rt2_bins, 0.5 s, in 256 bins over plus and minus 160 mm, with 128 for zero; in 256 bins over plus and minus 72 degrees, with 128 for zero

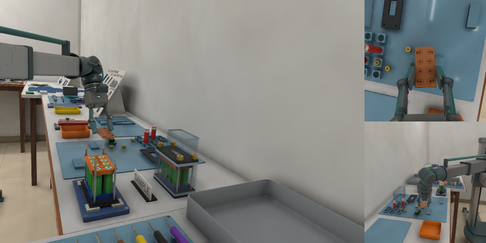R 578 -583 866, -39 -15 -91, -19 98 -8, 45. Base. Camera -307 -379 1086, 84 -50 -19, -50 -86 9

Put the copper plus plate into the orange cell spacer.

0 128 108 135 121 109 155 156 128 128 128
